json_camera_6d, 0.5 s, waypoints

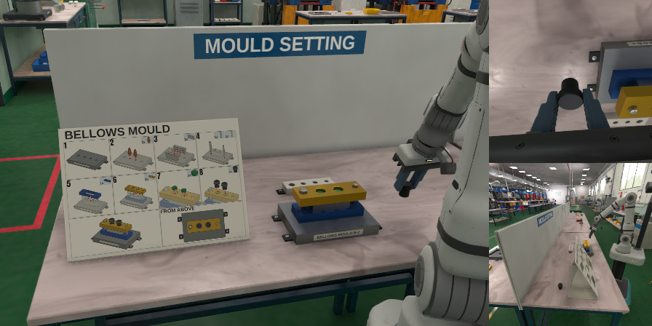R 398 52 1054, -10 71 70, -96 11 -25, 31. Base. Camera 622, 2 -90 -43
{"arm": {"position": [0.398, 0.052, 1.054], "rotation": [0.249, 0.701, -0.668, -0.963, 0.106, -0.248], "gripper": 0.031}, "base": [0.000, 0.000, 0.000]}

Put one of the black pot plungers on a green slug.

{"arm": {"position": [0.269, 0.009, 1.055], "rotation": [0.248, 0.703, -0.667, -0.963, 0.102, -0.251], "gripper": 0.021}, "base": [0.000, 0.000, 0.001]}
